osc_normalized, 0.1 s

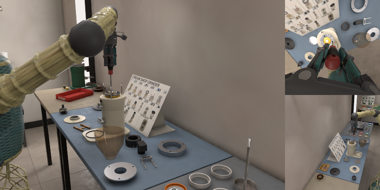R 628 -130 405, -2 1 -100, -62 -79 1, 31. Base. Camera 151 -1365 594, 46 85 -27, 88 -48 -1

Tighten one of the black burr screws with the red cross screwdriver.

[0.000, -0.001, -0.014, 0.007, 0.002, -0.062, 1.00, 0.000, 0.000, 0.000]
